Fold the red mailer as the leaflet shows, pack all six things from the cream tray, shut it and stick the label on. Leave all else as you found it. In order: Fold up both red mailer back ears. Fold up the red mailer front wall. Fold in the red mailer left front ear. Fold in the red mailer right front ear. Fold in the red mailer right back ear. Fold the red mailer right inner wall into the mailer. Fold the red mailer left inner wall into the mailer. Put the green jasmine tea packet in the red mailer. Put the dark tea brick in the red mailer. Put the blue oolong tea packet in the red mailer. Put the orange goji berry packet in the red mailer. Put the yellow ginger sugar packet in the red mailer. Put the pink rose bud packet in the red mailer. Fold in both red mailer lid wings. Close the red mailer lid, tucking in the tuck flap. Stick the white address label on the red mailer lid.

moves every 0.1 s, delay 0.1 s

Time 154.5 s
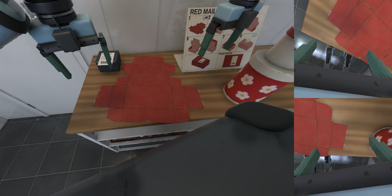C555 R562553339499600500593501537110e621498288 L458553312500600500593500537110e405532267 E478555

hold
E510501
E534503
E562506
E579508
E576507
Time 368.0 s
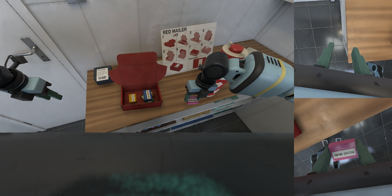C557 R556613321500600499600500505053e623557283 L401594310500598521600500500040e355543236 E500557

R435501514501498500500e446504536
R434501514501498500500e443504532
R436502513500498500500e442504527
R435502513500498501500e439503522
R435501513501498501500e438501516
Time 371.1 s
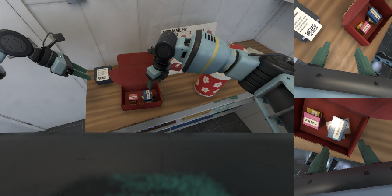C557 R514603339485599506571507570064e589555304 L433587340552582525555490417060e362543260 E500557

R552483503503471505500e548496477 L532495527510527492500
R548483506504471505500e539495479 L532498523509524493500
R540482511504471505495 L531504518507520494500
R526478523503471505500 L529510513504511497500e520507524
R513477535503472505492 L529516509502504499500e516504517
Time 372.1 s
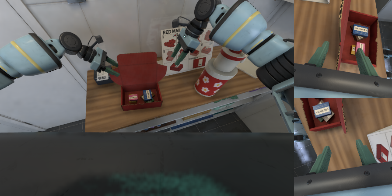C557 R537585366466594495488501599056e596548302 L465597355570571508511500401060e382552287 E500557

R485515534 L511507502
R485521524 L502501501
R485526511
R486530501501500499500
R487531497
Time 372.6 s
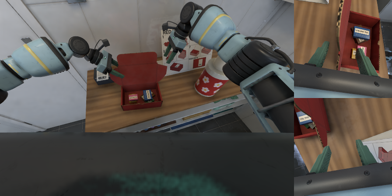C557 R530596378466594495488501599056e574548308 L469599356570571508512500401060e385554289 E500557

R489525497
R494513499
hold
hold
hold
hold
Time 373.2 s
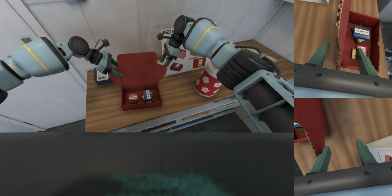C557 R526604378466594496488500599056e572554308 L469599356570571508512500401060e385554289 E500557

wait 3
R501500500 L500500497500500500470
L500500494500500500460
L499500493500500500460
R500500498 L500501493500500500460
R502500489500500501500e523502497 L500502496500500500473e497496498
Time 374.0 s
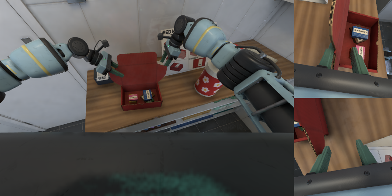C557 R526604378466594496488500599056e572554308 L469599354570571508512500401027e384554288 E500557

R504501479500501503503 L500503498e499497500
R503501473499501509500
R497501472498500515500
R490501473497499518500
R484500474497499518497
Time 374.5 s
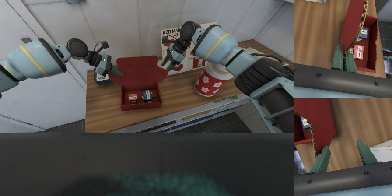C557 R526604366452588495489499599059e593561302 L469600352571570507511500401002e383553288 E500557

R477500479497499518500
R473499485498500517469
R472499492498500512500
R475500499499500506476e489504503
R482500503
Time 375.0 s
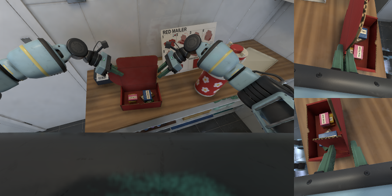C557 R516604358431572492488500599027e596570298 L468600353571570508512500401002e383553288 E500557

R490500502500500501491
R497501502
R498502501500500500495
hold
R498503501
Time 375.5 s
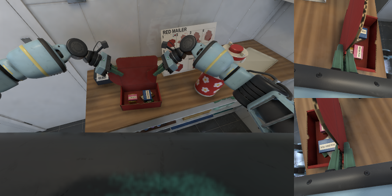C557 R512604359430571492489500599005e593570299 L468600353570571508511500401002e383553288 E500557

hold
hold
L499498501500499500536
L494493500500499500539
L480482499
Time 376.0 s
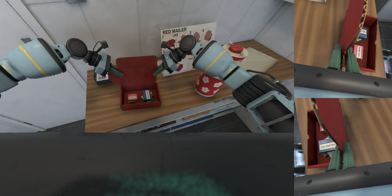C557 R511604359430570491488500599005e592569300 L468599352570571508512500401018e382553288 E500557

L466475497
L459473499500500501500
L461478505499500504516
L466493519498500514500e508482510
L473508529497501523500
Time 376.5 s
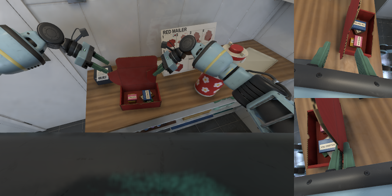C557 R511604359429570491488500599005e593570300 L450588354567574508512500401057e376548282 E500557

L489521526497501523500
R501503501 L503530516497500518500
L512533506498500515500
L515530499499500511500
L514519488501500500500e497504498
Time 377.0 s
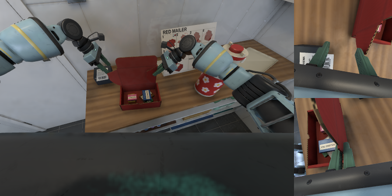C557 R511604358429570491488500599005e593570299 L448601362538593504511499401057e389544293 E500557

L511508479502500489500
L513502475502500483500
L519500477502500481500
L527500484502500481500
L531499491502500482469
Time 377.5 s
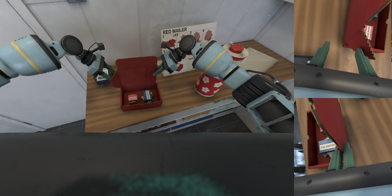C557 R511604358430570490487500599005e592569300 L458604352560580507512500401057e380551286 E500557

L530499498502500487500
L527500504501500492468e509506507
L519500506
L508499505500500498487
L502500502
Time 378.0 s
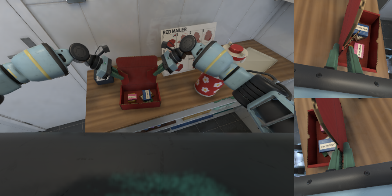C557 R511604359429570492488500599005e593570299 L468604352570571508511500401012e382555287 E500557

L502501500500500500495
L501502500
L501503501
hold
hold
R499502498500500500519
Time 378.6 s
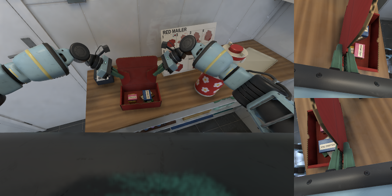C557 R512604359429570492488500599005e593570300 L468604352570571507510500401005e383556288 E500557

R499500494500500500540
R500498493500501500539
R503495495
R514485499
R525474503500500499500
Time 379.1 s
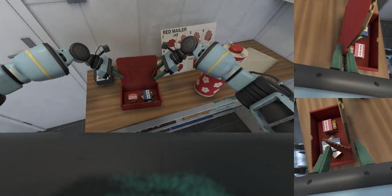C557 R512603356429570492489500599050e595570298 L469604352570571507511500401005e383556288 E500557

R528466505501500498500
R523464506501500496500
R509459509504501488500e496464510
R493455511506502480500e481452517
R481455511508502476500e466448520
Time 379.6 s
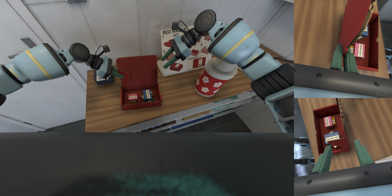C557 R522583359439579496489497599050e600559299 L468604352570571508511500401005e383556288 E500557

R476463512508502475496e455452518
R468474514508502475500e442457515
R459488515508502476500e430465511
R456497515508502477500
R457501514508502478500
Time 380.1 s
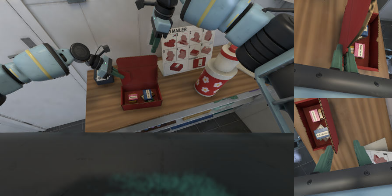C557 R505568366479597509489488599046e573535308 L469604352570571508511500401005e383556288 E500557

R462509509506501484500
R468519502
R480521492499501498500
R491514481496501499500
R498512474493500499500
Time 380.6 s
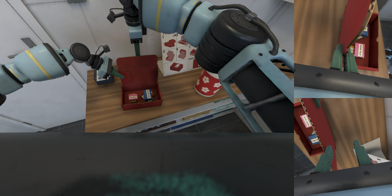C557 R489575365499599513489487599045e545533306 L469604352570571508511500401005e383555288 E500557

R501516472491500500500
R501525474491500500500e513512504
R501532480493500500500
R500536489496500500500
R499536497
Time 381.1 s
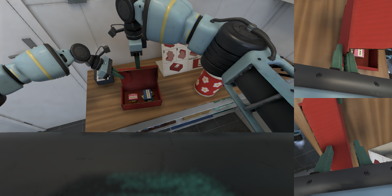C557 R490587354500600500489500599046e551540308 L469604353570571508511500401005e383556288 E500557

R498519501
R499497500500500500504
R498483501
R499481504
R499486504
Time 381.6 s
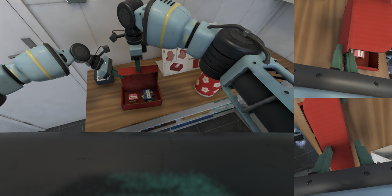C557 R490587354500600500489500599050e551540308 L469604353570570508511500401005e383556288 E500557

hold
hold
hold
L499501498500499500518
R500501501 L498500495500499500540
L498498493500500501538
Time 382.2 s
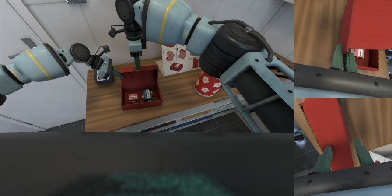C557 R489584354500600500489500599050e550538308 L469604352571570508511500401008e383556288 E500557

L496495494500500500528
L487486494
R500501498501500500509 L476477496
R500503490503499500500 L471473499
R501506480505497501524 L472477504500500502538
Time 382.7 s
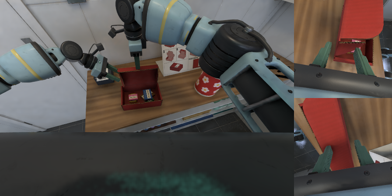C557 R490584354500600500489500599051e550538308 L463599349570570509512500401050e378553283 E500557

R502510476506498501500e528503503 L477493518500500510500
R503513477507499501517 L483508532500499518540e521486524
R503516480507500501500 L494521537500499522531e532487531
R503519482506500501507 L503527536501499523500e539490533
R503520482505499501500 L513533529502498523500e544494533
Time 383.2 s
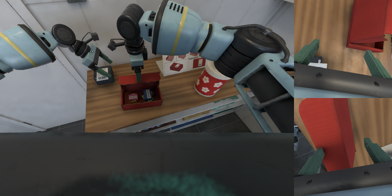C557 R491590342498599514487486598095e564541309 L452599362550586510512504401110e388546292 E500557

R503521482504499501500 L522536523502498523500
R503521484503500501500 L527536521502499523500
R502521486503500501500 L528537520501499523500
R501513492 L529535518501498521500
L531533514502498518500
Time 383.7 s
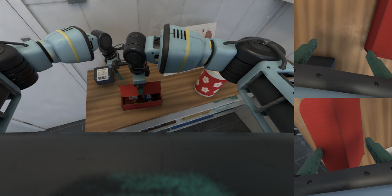C557 R492600334497598520487479597096e569546309 L463616373515598512511510401110e411547305 E500557

L535531510502498511500
L537528506501498504500
L534522499e538514500
L527517494500499500500e523507499
L514509495e510503499
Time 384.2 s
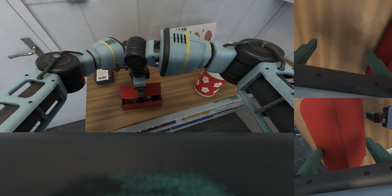C557 R492601333497598521487479597096e569547309 L481631377498599513513513402110e440556308 E500557

L505503498
R500500500
hold
L500501500
hold
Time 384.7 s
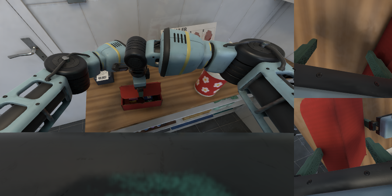C557 R492601333497598521487479597096e569547309 L484633376498599513513513402110e443557308 E500557

R500505501500500500482 L500500499
R500514502 L501500498
R500520502501500500474 L501500498
R500519502502500500500
R500515502503500500493
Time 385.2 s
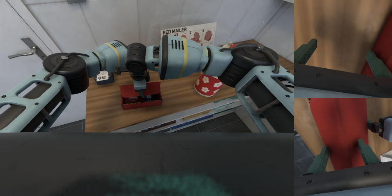C557 R492607334497598521487479597063e569549309 L485633375498599513513514402109e442556308 E500557

R500512502503500500500
R500510502503500500495
R500509503503500500496
R501512501505499501500
R501516499509500501500e504505499
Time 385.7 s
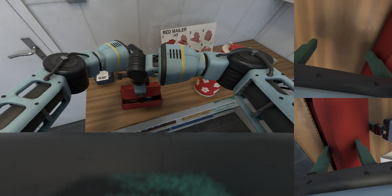C557 R492612334496596526487473595054e569552308 L485633375498599513514513402109e442556308 E500557

R501517497511500502500e503505499
R500516497511500502500
R501514495506500501513
R501509492500500500500
R502504490496500499516
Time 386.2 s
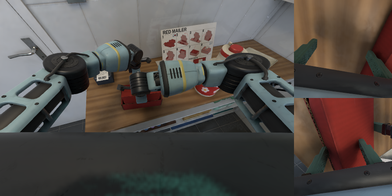C557 R492620332494591541488459590069e571556308 L484633375498599513514513402109e442556308 E500557

R503503486494500499500
R502506487491500499500
R502514488485500498500
R501517492484500497500
R500515496489500498500
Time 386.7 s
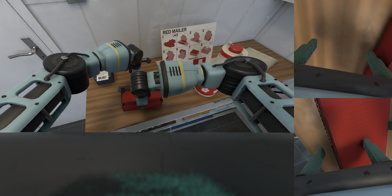C557 R493623326496597524487476596084e571558307 L485633375498599513513513402110e442556308 E500557

R500510497
hold
R500501499
R500501500499500500500
hold
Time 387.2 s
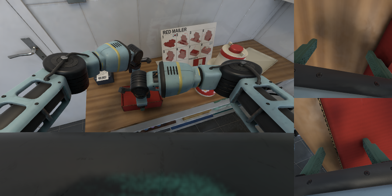C557 R493627325497598518487482597084e570561307 L485633375498599513513513402110e442556308 E500557

hold
R500481500 L500480502
R502462501499500500487 L499460503
R512458507e513474503 L497450503
R524472510498500499470 L494459499501499500490
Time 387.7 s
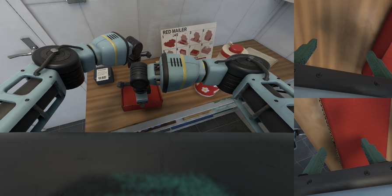C557 R494616325497598517486483598072e571557308 L484622376498599514513514402110e440551309 E500557

R531483515497500499500 L485471495504499501500
R534491516497500499500 L475483489508499502500e457477496
R535496516497500499476 L468492485509499502490e452478492
R539495518497500499500 L461492481511498502500
R544496520497500499467 L456494476513498503490
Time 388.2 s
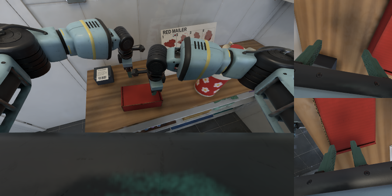C557 R512609333498599512486487598026e585550306 L472609371495596526515526405090e422539308 E500557

R547494523497500500500 L452493473514498503500
R549494523496500500500 L449494470514498503490
R537496517497500499500 L446493470515498503500
R516498507 L447493471515498503494e450496464
L453499481515498504500
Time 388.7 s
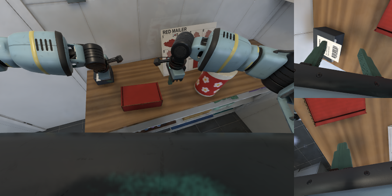C557 R533606343499600507486493599000e600549300 L445605356489585552517553417064e391532294 E500557

L461506494516498504500
L473516512515498504500
L483522527515498504500
L492518525511499503500
L497509512
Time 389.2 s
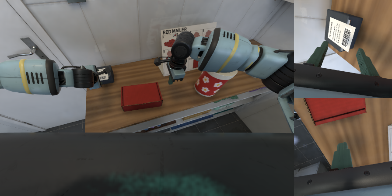C557 R534606343499600507486493599000e600549300 L429612360482566572516575435064e379539285 E500557

L500501503502500500500
hold
hold
L499507507
L498514513
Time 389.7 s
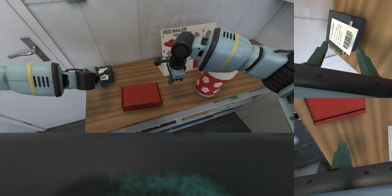C557 R533606343499600507486493599000e600549300 L429613362482564574516577438064e380542286 E500557

L498515515e509505508
L497511512
L498506507
hold
hold
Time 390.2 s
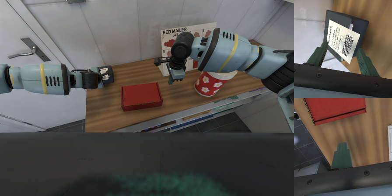C557 R533607343499600507486493599000e600549300 L428619368482564574516577438064e383545289 E500557

L500500500500500500479
L500500500
hold
hold
hold
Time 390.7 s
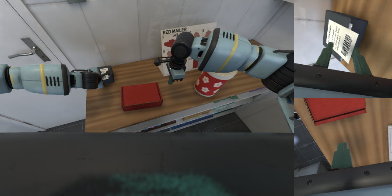C557 R533606343499600507486493599000e600549301 L428619368482564574516576437043e383545289 E500557

L500500502500500500478
hold
hold
hold
hold
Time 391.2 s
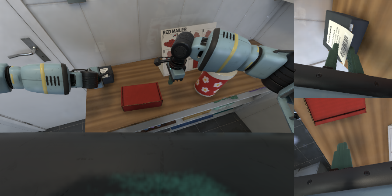C557 R533606343499600507486493599000e600549300 L428619368481565574516576437021e383544289 E500557

hold
L500500499500500500479
hold
hold
hold
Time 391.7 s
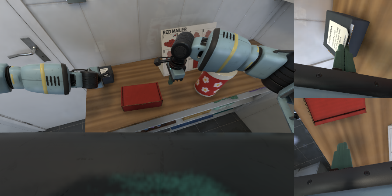C557 R533606343499600507486493599000e600549300 L428619368482565574516576437000e383544289 E500557

L500499499
hold
hold
L500494500
L500488499
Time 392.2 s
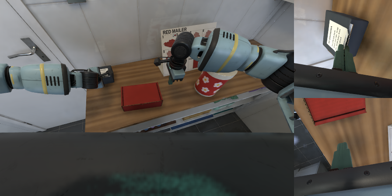C557 R533606343499600507486493599000e600549300 L428619368482565574516576437000e383544289 E500557

L500481499
L500477500
L500472500
L501469499e496482495
L502464496e495479493
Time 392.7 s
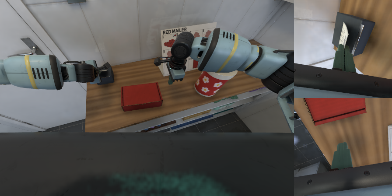C557 R533606343499600507486493599000e600549300 L428607367482565574516576437000e381539287 E500557

L502460491500499500500e494480491
Re500496500 L504460483e492481488
L509466476500500500500e493484489
L521477475501501500500e501488498
L535491477502501501500e514495513
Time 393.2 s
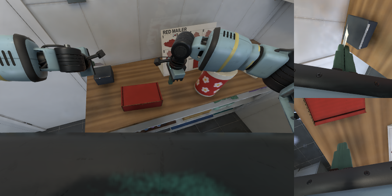C557 R533606343499600507486493599000e600548300 L431587359481564575516577438000e378529282 E500557

L548502483504502501500e530499527
L556511487505502501500e541502535
L560513489506502501500
L560514489505503501500
L560514489505503501500e555513531
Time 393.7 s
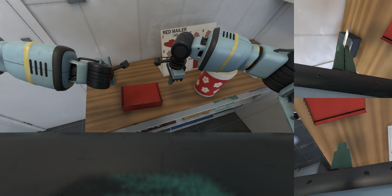C557 R533607343499600507486493599000e600548300 L458590350483557580512582444000e394529295 E500557

L559513488505503501500e559513526
L559513488506503501500e561516521
L558513488506503501500e560517516
L549518488504502501500
L538518489503502501500
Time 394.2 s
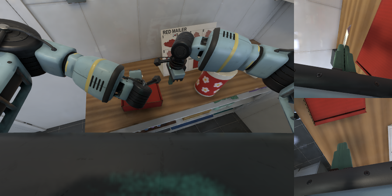C557 R533606343499600507486493599000e600548300 L492599343486549586508587452000e430539309 E500557

L520511493502501500500
L506504498
hold
hold
L500500500
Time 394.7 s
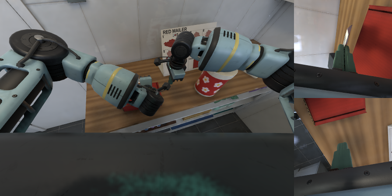C557 R533606343499600507486493599000e600548300 L497601341487547587507588454000e436543309 E500557

hold
L501504494
L502512482499500500500
R490503500498500500500 L503518475498500500500
R472507500496500500500 L503520477497499500500e511514499
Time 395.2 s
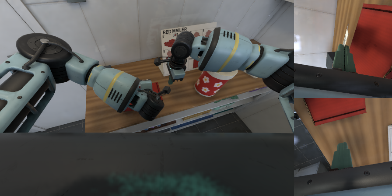C557 R533606343499600507486493599000e600548300 L497605336487548587507588453000e437545309 E500557

R458510499495499499500 L502522482496499499500e509513499
R453510499494499499500 L502524486495500499500
R455512499494500499500 L501524489495500499500
R457512499495500499500 L501520493496500500500
R462514497496500499500 L501515496497500500500
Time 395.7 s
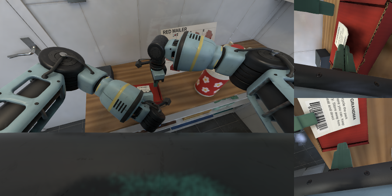C557 R511612342500600496485504599000e580552307 L499617328487555583509584446000e441553309 E500557

R469517495e469507501
R477520495e478507500 L500502499
R484519496
R490518496
R495514498
